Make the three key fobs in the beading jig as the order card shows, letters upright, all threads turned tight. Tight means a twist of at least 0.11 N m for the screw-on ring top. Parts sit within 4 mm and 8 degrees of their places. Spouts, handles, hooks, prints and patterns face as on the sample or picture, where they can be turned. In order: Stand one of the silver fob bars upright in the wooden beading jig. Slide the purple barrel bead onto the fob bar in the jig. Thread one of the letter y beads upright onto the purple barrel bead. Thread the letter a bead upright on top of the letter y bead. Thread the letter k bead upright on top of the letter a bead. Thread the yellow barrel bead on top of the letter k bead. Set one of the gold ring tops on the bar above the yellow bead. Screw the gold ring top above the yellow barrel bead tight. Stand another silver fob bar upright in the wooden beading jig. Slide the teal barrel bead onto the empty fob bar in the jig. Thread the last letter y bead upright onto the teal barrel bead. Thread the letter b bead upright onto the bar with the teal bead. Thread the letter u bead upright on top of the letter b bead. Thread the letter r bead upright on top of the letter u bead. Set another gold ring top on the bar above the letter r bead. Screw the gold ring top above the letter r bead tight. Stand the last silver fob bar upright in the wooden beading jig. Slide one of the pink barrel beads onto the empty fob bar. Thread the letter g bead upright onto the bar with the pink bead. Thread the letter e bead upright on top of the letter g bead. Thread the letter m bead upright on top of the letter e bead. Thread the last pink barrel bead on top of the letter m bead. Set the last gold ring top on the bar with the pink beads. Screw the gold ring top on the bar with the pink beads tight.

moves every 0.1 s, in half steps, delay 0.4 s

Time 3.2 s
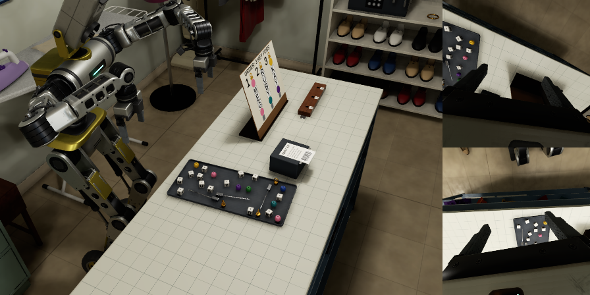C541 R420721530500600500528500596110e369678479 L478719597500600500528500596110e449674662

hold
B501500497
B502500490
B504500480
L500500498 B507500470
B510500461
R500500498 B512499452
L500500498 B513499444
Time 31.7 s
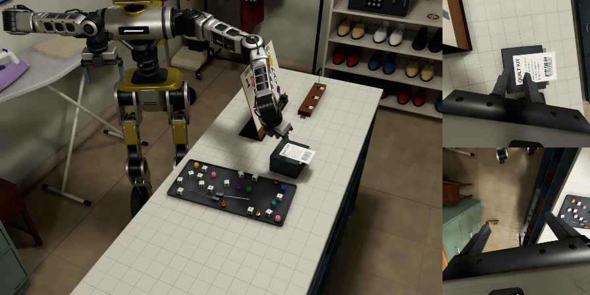C541 R391701575500600500600500498110e322649593 L546750547533590528564501423030e522687602

L423548445501538496500
L425558453501536496500
L430566460499534496500
L442562471499528496500
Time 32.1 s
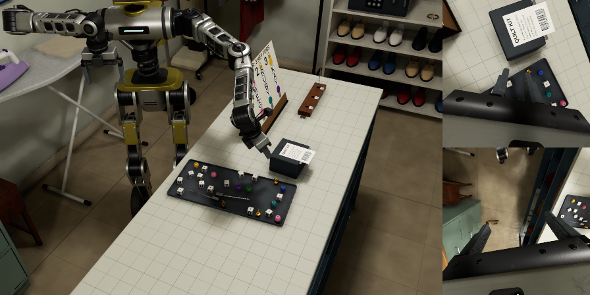C541 R391701575500600500600500498110e322649593 L530752530539590518542500409030e509689591

L461544482500518498500
L478524490500510500500
L493510497
hold
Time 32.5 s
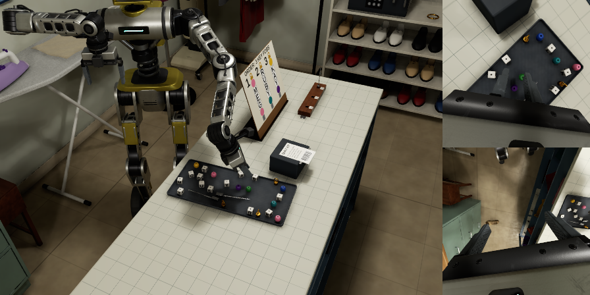C541 R391701575500600500600500498110e322649593 L513765520545589508516500401030e496695585

hold
hold
L500514500
L500530500
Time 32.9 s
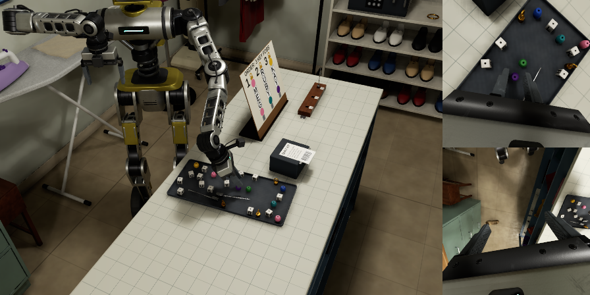C541 R391701575500600500600500498110e322649593 L508771517546588503507500400030e490699583

L498536500500500498500
L500530498
L500518500
L500506500
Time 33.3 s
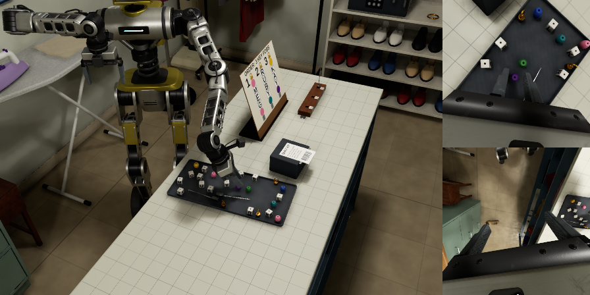C541 R391701575500600500600500498110e322649593 L508772517546589503507500400030e489700583

hold
hold
L500500500500500500482
hold
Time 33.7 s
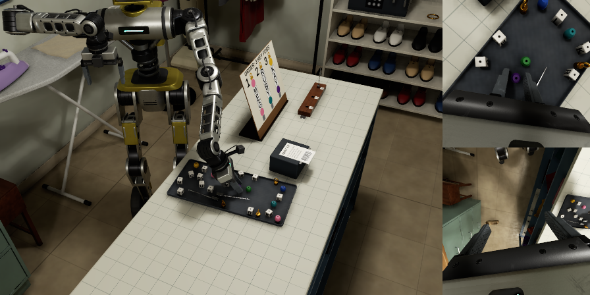C541 R391701575500600500600500498110e322649593 L508778517547588504507500400030e483704582

hold
hold
hold
L500500500500500500504
hold
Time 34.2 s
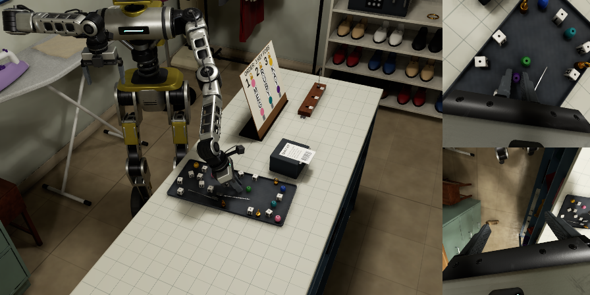C541 R391701575500600500600500498110e322649593 L508779517547588503507500400019e483704582

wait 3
L500482500
L502462500500498500500
L521436506500490498500
L540420514501482496500
L561418524501476496500
L575428533501472496500
L586440541501470496500
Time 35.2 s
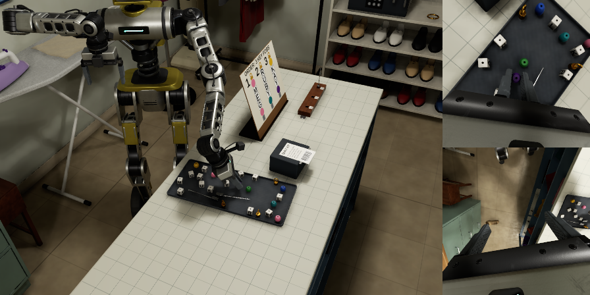C541 R391701575500600500600500498110e322649593 L508773517547588504508500400019e487701583

L589450547503470496500
L589460556503472496500
L590470560500476498500
L589478566500478500500
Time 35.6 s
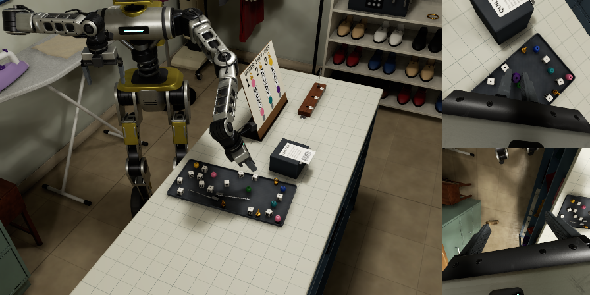C541 R391701575500600500600500498110e322649593 L522756523548587513527499404019e498692585

L587486569500480500500
L584494573500482500500
L582500574500484502500
L579504578500484502500
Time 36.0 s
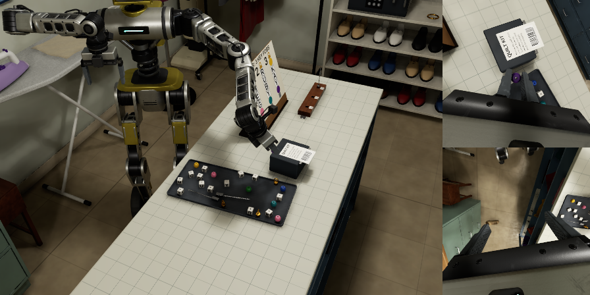C541 R391701575500600500600500498110e322649593 L542748535546586523545500411019e510688592

L577506580500486502500e543492561
L574510581498488502500e541490563
L572512583497488504500
L569514586497488504500
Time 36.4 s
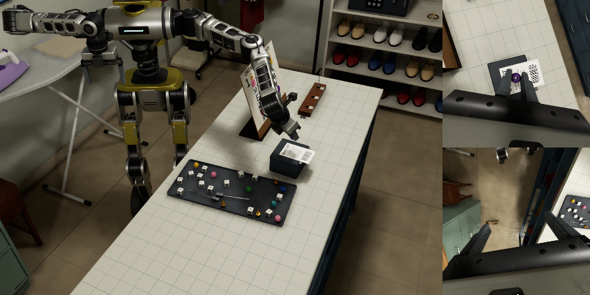C541 R391701575500600500600500498110e322649593 L560747551542586529557500418019e523686603

L565514588497490504500
L562514589498490502500
L560516591498490502500
L557516594497490504500
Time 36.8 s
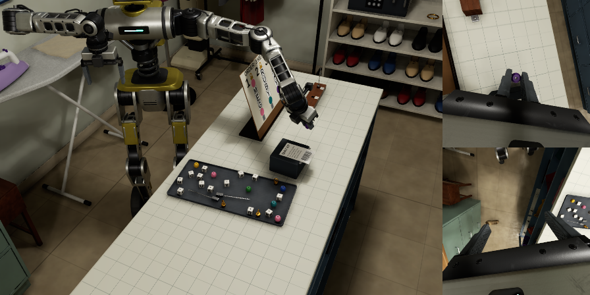C541 R391701575500600500600500498110e322649593 L576749569537587531565500424019e531685617

L553514596497490504500
L548512599498490502500
L546510600498490502500
L541508604500490502500
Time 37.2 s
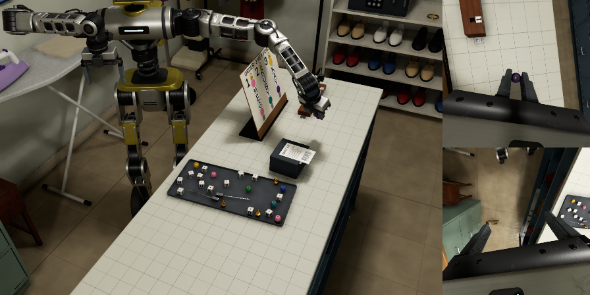C541 R391701575500600500600500498110e322649593 L589753589533589532570500429019e537684630

L537506605500490502500
L531502606498490500500
L524498608500488500500
L516492609500488500500e496484564
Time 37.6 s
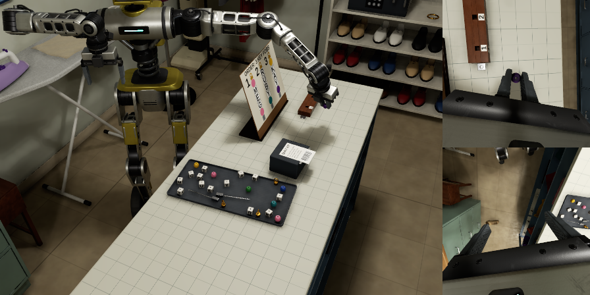C541 R391701575500600500600500498110e322649593 L600755611529590533576500434019e539682643

L512486610500488500500e493486568
L503480611502486500500e487482569
L496474609502486498500
L487468603504486499500
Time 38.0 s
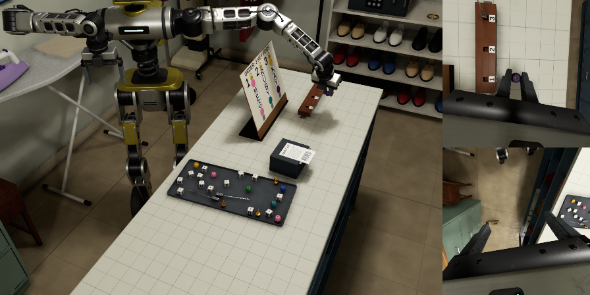C541 R391701575500600500600500498110e322649593 L606756635526590535581500441019e540679655

L482464596504486499500
L484470572504488499500
L489480547502492498500
L494490519
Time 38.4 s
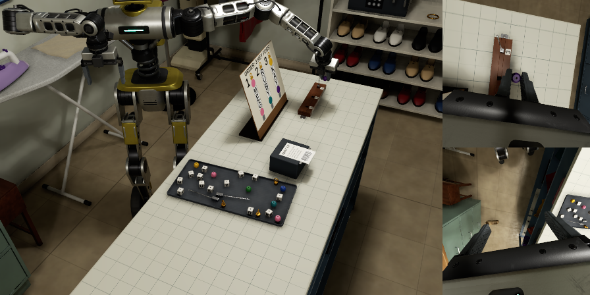C541 R391701575500600500600500498110e322648593 L606751658523589538586500449019e537674670

hold
hold
L500500500
L502500502e497506506
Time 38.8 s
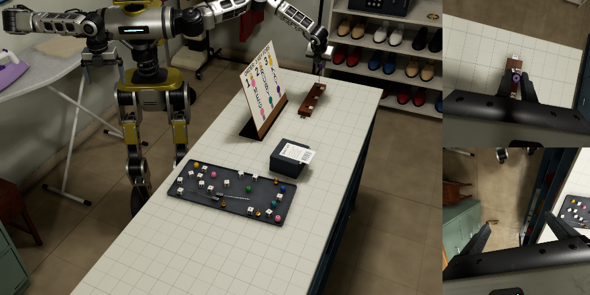C541 R391701575500600500600500498110e322648593 L603745672521588542590500456019e533669680

L508500514
L512502523
L509506516
L505510505
L500520500
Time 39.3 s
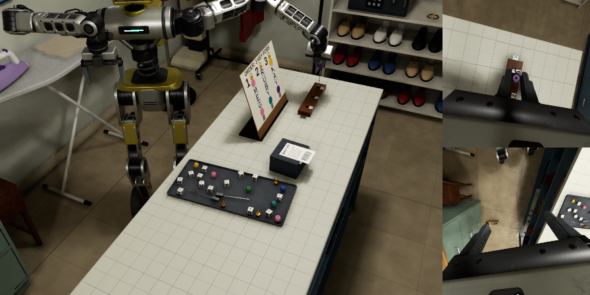C541 R391701575500600500600500498110e322649593 L603745672521588542590500456019e533669681

L500534500
L500556500
L500574498
L500580500e513536472
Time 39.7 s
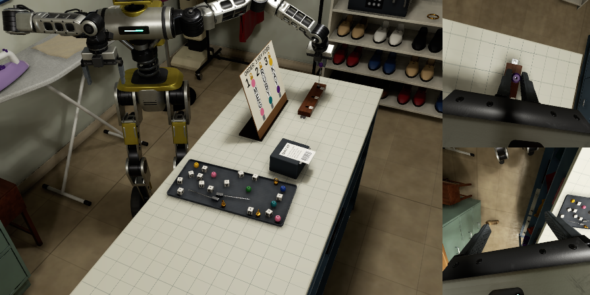C541 R391701575500600500600500498110e322649593 L605746676521588542590500456019e533670681

L500574500e511538474
L500554500
L500532500
L498514500
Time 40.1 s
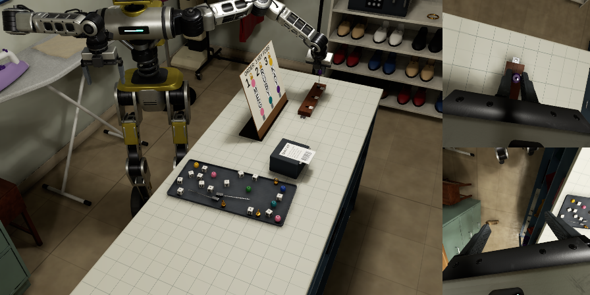C541 R391701575500600500600500498110e322649593 L605758676521588542590500456019e535675677

hold
hold
L500500500
L500500500500500500511
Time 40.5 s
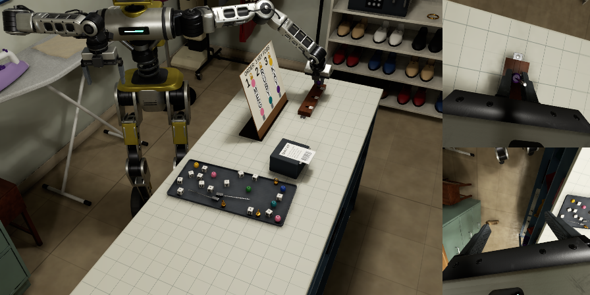C541 R391701575500600500600500498110e322649594 L605770676521588542590500456019e537681672

hold
hold
hold
L500498498
L494490489
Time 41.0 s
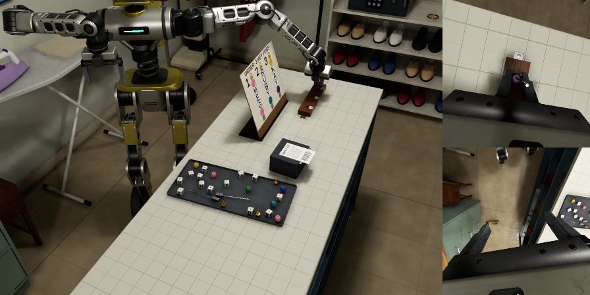C541 R391701575500600500600500498110e322649594 L605770676521588542590500456029e537681672

L487482471
L484476446500498500500
L483476419500496500500
L490490400502494500500
L498504392502492500500
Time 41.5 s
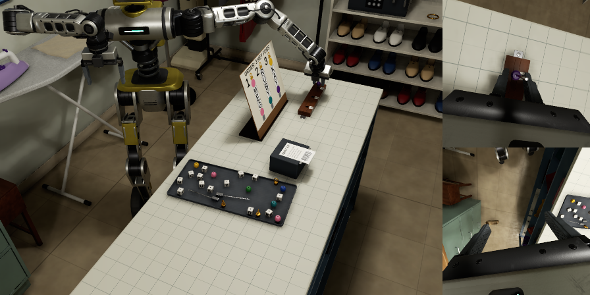C541 R391701575500600500600500498110e322649594 L604769674521588542590500456030e537680672

L497506389502492500500
L488502390502494498500
L482498391500496498500
L476494392500498500500
